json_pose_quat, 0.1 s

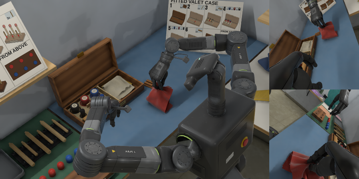R 459 -185 113, 1 0 -100, 0 100 0, 0, tips 15 38 126, 27 48 125, 5 50 126, -10 43 56, -22 42 51. L 431 157 182, 0 0 -100, -53 85 0, 43, tips 15 -18 124, 24 -76 125, 6 -76 125, -10 -40 66, -21 -40 59. Base. Camera -484 926 1496, 51 -51 -69, -73 -68 -5
{"right": {"position": [0.459, -0.185, 0.113], "rotation": [0.003, 0.001, 1.000, 0.001], "gripper": 0.000, "thumb": [0.015, 0.038, 0.126], "index": [0.027, 0.048, 0.125], "middle": [0.005, 0.050, 0.126], "ring": [-0.010, 0.043, 0.056], "little": [-0.022, 0.042, 0.051]}, "left": {"position": [0.431, 0.157, 0.182], "rotation": [0.000, 0.274, -0.962, -0.001], "gripper": 0.043, "thumb": [0.015, -0.018, 0.124], "index": [0.024, -0.076, 0.125], "middle": [0.006, -0.076, 0.125], "ring": [-0.010, -0.040, 0.066], "little": [-0.021, -0.040, 0.059]}, "base": [0.000, 0.000, 0.000]}

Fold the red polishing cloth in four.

{"right": {"position": [0.458, -0.175, 0.138], "rotation": [0.003, 0.000, 1.000, 0.000], "thumb": [0.019, 0.072, 0.111], "index": [0.019, 0.035, 0.119], "middle": [0.005, 0.036, 0.118], "little": [-0.021, 0.041, 0.052]}, "left": {"index": [0.023, -0.076, 0.125]}}
